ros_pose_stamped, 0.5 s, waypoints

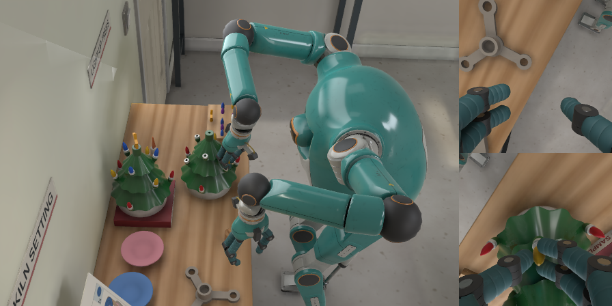R 377 92 154, 17 -17 -97, 74 68 1, 2, tips 0 -10 146, 12 10 147, -12 8 147. L 328 452 200, 0 0 -100, -91 -42 0, 48, tips 0 33 146, 12 -32 147, -12 -32 147. Base. Camera 402 1207 1282, -2 -71 -70, -100 -2 4
right_pose: {position: {x: 0.3770, y: 0.0919, z: 0.1539}, orientation: {x: 0.401, y: 0.908, z: -0.044, w: 0.111}}
right_gripper: {position: 0.0019}
right_thumb: {thumb_x: 0.0000, thumb_y: -0.0102, thumb_z: 0.1456}
right_index: {index_x: 0.0115, index_y: 0.0098, index_z: 0.1467}
right_middle: {middle_x: -0.0115, middle_y: 0.0078, middle_z: 0.1465}
left_pose: {position: {x: 0.3285, y: 0.4520, z: 0.2004}, orientation: {x: 0.841, y: -0.540, z: 0.000, w: 0.000}}
left_gripper: {position: 0.0476}
left_thumb: {thumb_x: 0.0000, thumb_y: 0.0329, thumb_z: 0.1458}
left_index: {index_x: 0.0115, index_y: -0.0318, index_z: 0.1467}
left_middle: {middle_x: -0.0115, middle_y: -0.0317, middle_z: 0.1467}
base: {forward: 0.0000, left: 0.0000, turn_left: 0.000}

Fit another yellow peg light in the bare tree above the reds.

right_pose: {position: {x: 0.3794, y: 0.0897, z: 0.1419}, orientation: {x: 0.400, y: 0.909, z: -0.043, w: 0.111}}
right_gripper: {position: 0.0001}
right_thumb: {thumb_x: 0.0000, thumb_y: -0.0086, thumb_z: 0.1447}
right_index: {index_x: 0.0115, index_y: 0.0072, index_z: 0.1459}
right_middle: {middle_x: -0.0115, middle_y: 0.0067, middle_z: 0.1460}
left_pose: {position: {x: 0.3284, y: 0.4518, z: 0.2001}, orientation: {x: 0.841, y: -0.540, z: 0.000, w: 0.000}}
left_thumb: {thumb_x: 0.0000, thumb_y: 0.0331, thumb_z: 0.1458}
left_index: {index_x: 0.0115, index_y: -0.0319, index_z: 0.1466}
left_middle: {middle_x: -0.0115, middle_y: -0.0318, middle_z: 0.1467}
